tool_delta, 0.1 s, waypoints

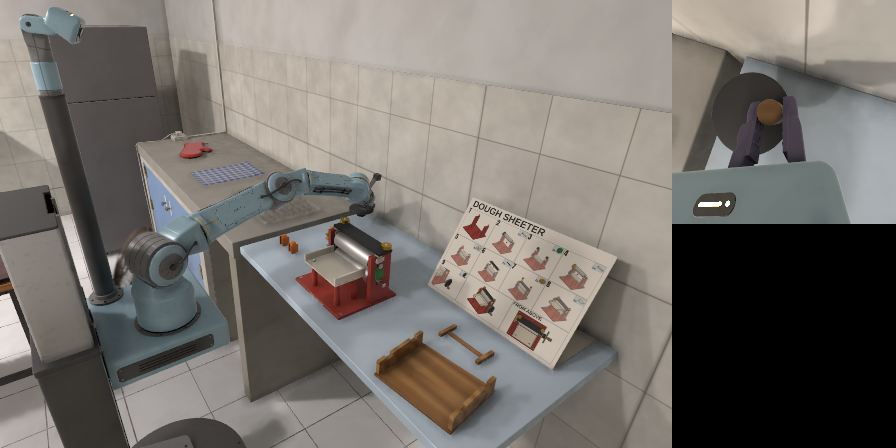R 146 667 1548, 35 65 68, 89 0 -45, 21. Base. Camera 752, 0 44 90, 100 -1 0

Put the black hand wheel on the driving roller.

R541502459505498516479 B500500500
